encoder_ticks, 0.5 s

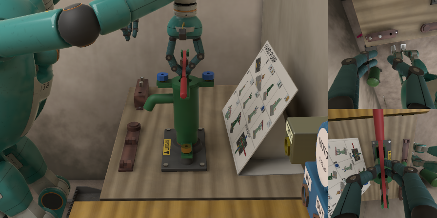R joints 115 54 -73 71 101 -102 -136, 583 -184 292, -4 -1 -100, -100 1 4, 2, tips 0 -10 144, 12 9 146, -12 9 146. L joints 110 92 -73 129 -72 89 -40, 379 262 253, 0 1 -100, -21 -98 -1, 22, tips 0 20 145, 12 -19 147, -12 -19 147. Torso joints 426. Base. Camera 614 -1381 757, -7 90 -44, 100 6 -4
3359,2665,1222,2858,3194,886,505,2,0,-10,144,12,9,146,-12,9,146,3298,3091,1218,3512,1231,3065,1593,22,0,20,145,12,-19,147,-12,-19,147,426,0,0,2048

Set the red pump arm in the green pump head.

3362,2664,1223,2855,3194,883,504,0,0,19,126,12,-16,131,-12,-16,132,3298,3092,1218,3513,1231,3065,1593,22,0,20,146,12,-19,147,-12,-19,147,426,0,0,2048
